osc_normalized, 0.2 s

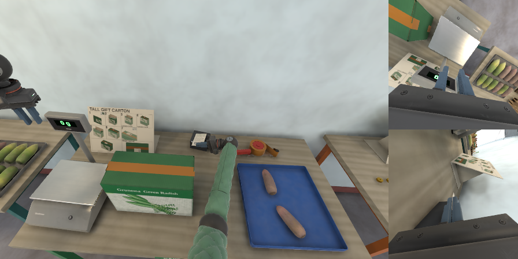R 912 -487 86, 42 85 -31, 14 28 95, 0. L 803 191 481, 0 0 -100, 2 100 0, 24. Base. Camera 180 -281 915, 72 -17 -68, -22 -98 2

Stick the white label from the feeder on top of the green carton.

[-0.036, 0.017, 0.086, 0.000, 0.000, 0.000, 1.00, -0.002, 0.002, 0.001, 0.000, 0.000, 0.000, 0.56, 0.000, 0.000, 0.000]
